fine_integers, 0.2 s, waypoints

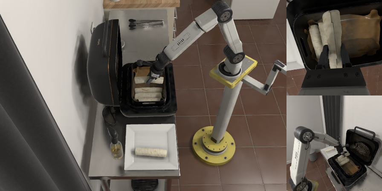R 504 -261 188, 23 -38 -90, -72 -69 11, 27. Camera 1256 508 1368, -43 -47 -78, -71 70 -3
50406,-26115,18818,26070,-10703,5248,2721

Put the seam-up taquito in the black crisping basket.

47226,-29374,18699,26082,-10355,5062,2602
